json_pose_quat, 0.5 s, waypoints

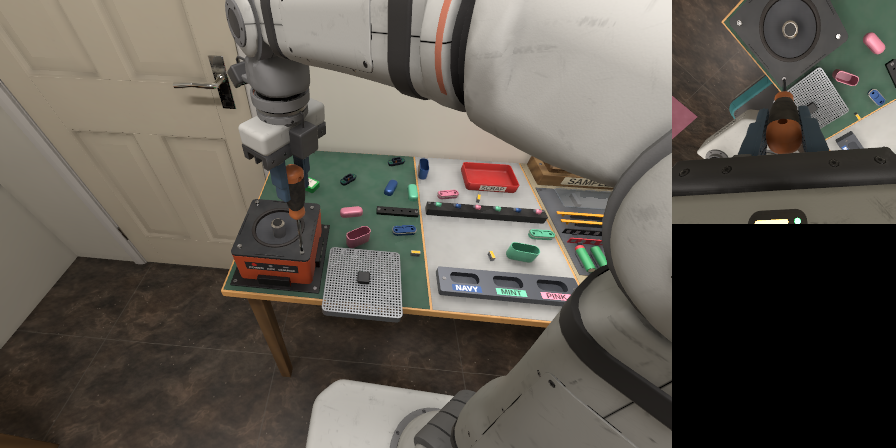R 348 278 269, 0 0 -100, 85 -52 0, 31. Base. Head 8 48. Camera 2 161 579, 66 9 -74, 14 -99 0
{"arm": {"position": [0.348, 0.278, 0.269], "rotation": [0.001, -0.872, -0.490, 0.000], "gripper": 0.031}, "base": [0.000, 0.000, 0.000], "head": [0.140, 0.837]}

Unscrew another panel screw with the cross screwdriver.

{"arm": {"position": [0.349, 0.278, 0.264], "rotation": [0.002, -0.604, -0.797, -0.001], "gripper": 0.022}}
